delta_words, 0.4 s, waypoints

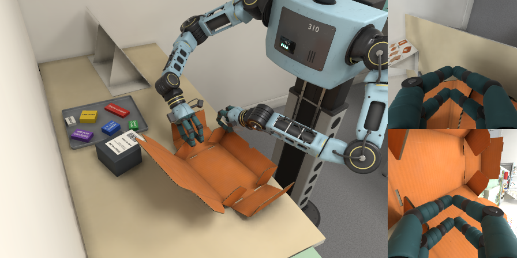R 33 750 819, 47 61 -64, 30 -79 -53, 0, tips 18 -6 130, 19 7 130, -19 8 131, -19 -4 129. L 140 765 957, -43 60 67, 44 79 -42, 0, tips 19 7 130, 19 -6 130, -19 -9 131, -19 3 129. Base. Camera 858, 2 65 76, 100 -3 0

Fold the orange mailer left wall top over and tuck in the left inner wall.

R right 37 down 20 away 25 tipaway 3 tipleft 1t500502499i500497498m500495498r500500500 L left 26 down 7 near 24 tipaway 1 tipright 1 open 1t500497499i500505499m500505498r500501500 B500500500
